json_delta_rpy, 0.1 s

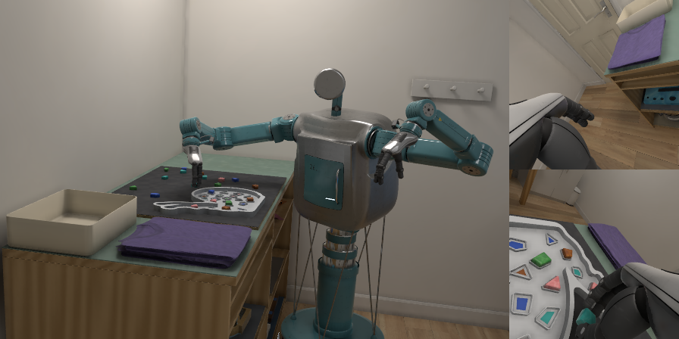R 571 -255 937, 0 0 -100, 50 87 0, 19, tips 15 29 125, 24 63 125, 6 62 126. L 369 441 1080, 0 0 -100, -100 0 0, 96, tips 15 12 123, 21 -106 124, 4 -106 125. Base. Camera 1706 1303 1406, -66 -72 -21, -74 67 5

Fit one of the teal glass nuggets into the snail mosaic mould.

{"right": {"position": {"x": 5.8, "y": 23.9, "z": -2.4}, "rotation": {"roll": -0.1, "pitch": 0.2, "yaw": 8.0}, "grip": 0.04}}
